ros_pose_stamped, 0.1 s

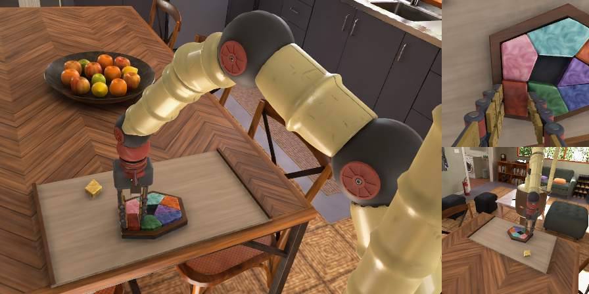R 580 331 60, 0 0 -100, 2 -100 0, 32. Camera -160 404 842, 76 -29 -58, -27 -95 13
pose: {position: {x: 0.5805, y: 0.3315, z: 0.0596}, orientation: {x: -1.000, y: -0.012, z: 0.001, w: 0.000}}
gripper: {position: 0.0321}

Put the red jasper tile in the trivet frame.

pose: {position: {x: 0.5800, y: 0.3319, z: 0.0595}, orientation: {x: -1.000, y: -0.012, z: 0.000, w: 0.001}}
gripper: {position: 0.0471}
